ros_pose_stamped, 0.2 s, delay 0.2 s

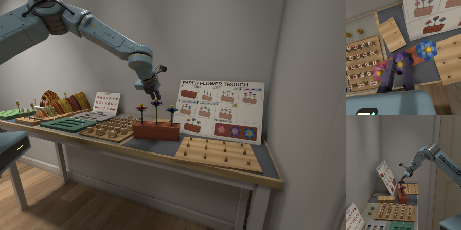R 710 125 977, 43 44 -79, 73 -69 1, 18. Camera 538 -556 1084, 33 91 -26, 94 -34 2
pose: {position: {x: 0.7100, y: 0.1254, z: 0.9775}, orientation: {x: -0.868, y: -0.376, z: -0.300, w: 0.123}}
gripper: {position: 0.0183}

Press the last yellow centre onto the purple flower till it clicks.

pose: {position: {x: 0.7112, y: 0.1243, z: 0.9979}, orientation: {x: -0.868, y: -0.376, z: -0.300, w: 0.123}}
